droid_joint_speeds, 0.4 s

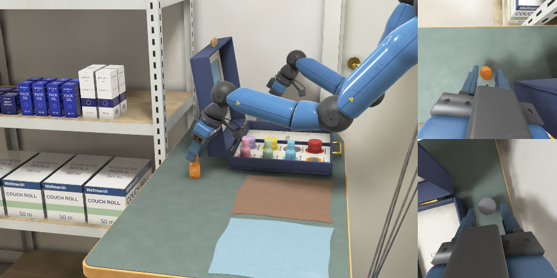R joints 33 14 96 14 -83 -28, 555 -462 76, 50 -3 -87, -7 -100 0, 58. L joints -13 32 69 0 -74 1, 707 76 76, 44 -9 -89, -21 -98 0, 40. Torso joints 717. Base. Camera 310 1544 661, 22 -92 -33, -97 -23 -2

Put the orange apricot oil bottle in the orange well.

[-0.04, 0.05, -0.23, -0.01, 0.19, -0.01, 0.39, 0.00, 0.00, 0.00, 0.00, 0.00, 0.00, 0.58, 0.000, 0.000, 0.000, 0.000]
